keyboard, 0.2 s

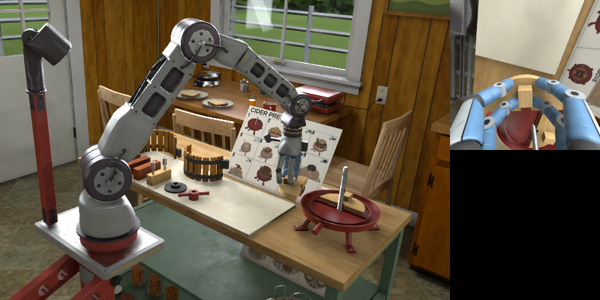R 230 603 1342, 0 100 1, 40 -1 92, 36, tips 18 -26 147, 18 26 146, -18 18 146, -18 -17 146. Base. Camera 759, 2 36 93, 100 -4 0

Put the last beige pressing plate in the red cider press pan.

> d22 r4 s27 q20
